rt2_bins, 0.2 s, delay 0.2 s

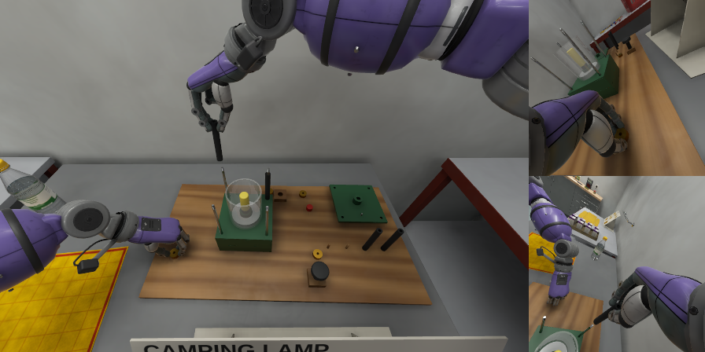R 531 99 1056, 1 5 -100, 34 94 5, 7, tips 15 36 124, 24 57 125, 6 59 125, -10 41 63. L 401 236 755, 0 0 -100, -34 94 0, 15, tips 15 -27 125, 24 -59 125, 6 -56 126, -10 -43 56. Base. Head 0 47. Camera 174 1 1287, 68 0 -73, 0 -100 0

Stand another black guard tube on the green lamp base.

0 128 128 128 128 128 128 246 128 128 128 128 128 128 128 128 128 128 128 128 128 128 128 128 128 128 254 128 128 128 128 128 128 128 128 128 128 128 128 128 128 128 128 128
